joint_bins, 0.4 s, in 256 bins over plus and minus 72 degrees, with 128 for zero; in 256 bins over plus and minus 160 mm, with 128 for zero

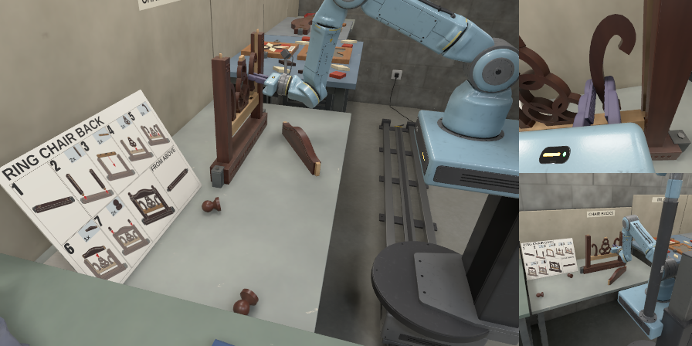R joints 0 60 -11 111 33 -111 -134, 707 -66 221, 99 -1 17, 0 -100 0, 13. Torso joints 516. Base. Camera 386 1045 573, 22 -82 -53, -96 -27 1

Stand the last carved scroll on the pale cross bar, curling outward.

128 129 128 128 128 128 128 0 128 128 128 128
